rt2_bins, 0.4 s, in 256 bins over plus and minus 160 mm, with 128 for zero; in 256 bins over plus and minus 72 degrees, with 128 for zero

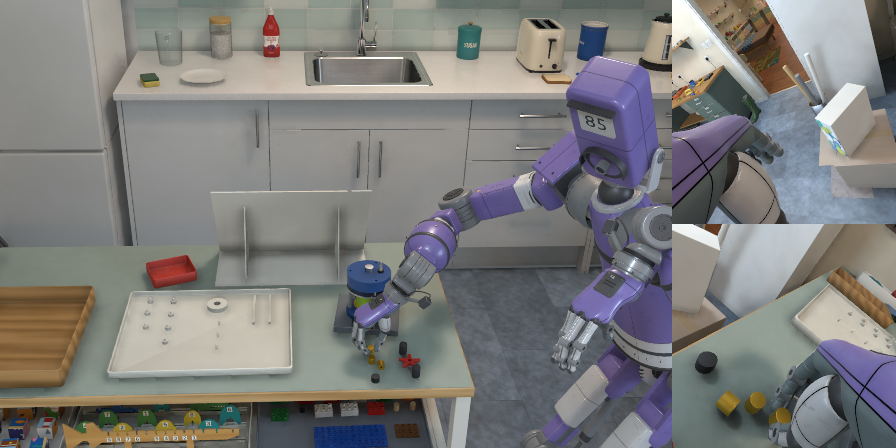R 544 -171 22, 0 -1 -100, 100 -3 0, 9, tips 15 34 124, 24 58 125, 7 59 125, -10 41 58. L 362 385 397, 0 0 -100, -94 -34 0, 96, tips 15 12 123, 21 -106 124, 4 -106 125, -13 -107 122. Base. Camera 1018 1305 1169, -22 -86 -47, -97 24 2

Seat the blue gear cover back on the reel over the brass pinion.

0 128 126 191 128 128 175 255 128 128 128 128 128 128 128 128 128 128 129 127 128 128 128 128 128 128 0 128 128 128 128 128 128 128 128 128 128 128 128 128 128 128
